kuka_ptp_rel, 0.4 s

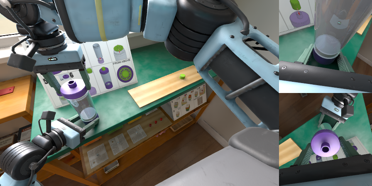R joints 140 -1 -91 68 -71 95 -101, 520 61 1023, 0 1 -100, 17 99 1, 74. L joints 44 22 -24 125 -139 59 -9, 517 65 856, 61 -68 -40, -75 -67 0, 61. Torso joints 351. Camera 208 -31 1254, 65 -27 -71, -38 -93 0

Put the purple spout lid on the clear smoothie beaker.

R: PTP_REL {A1 2.10, A2 0.01, A3 -3.41, A4 0.28, A5 3.22, A6 -2.38, A7 45.11}
R: GRIP(63.6)
L: PTP_REL {A1 -0.08, A2 0.00, A3 -0.02, A4 -0.02, A5 -0.02, A6 -0.07, A7 -0.04}
L: GRIP(50.9)
